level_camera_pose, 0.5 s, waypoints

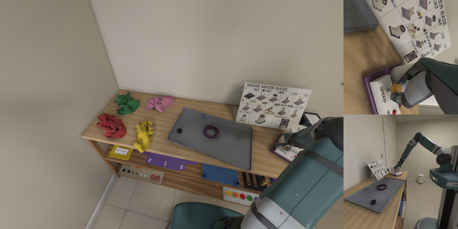R 686 697 415, 36 92 -14, 39 -2 92, 8, tips 15 30 124, 15 61 125, 7 45 63. Base. Camera 780, 0 71 70, 100 0 0
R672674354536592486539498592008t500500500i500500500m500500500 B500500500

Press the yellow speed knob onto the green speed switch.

R672676354536592486539498592000t503524490i505475489m500499501
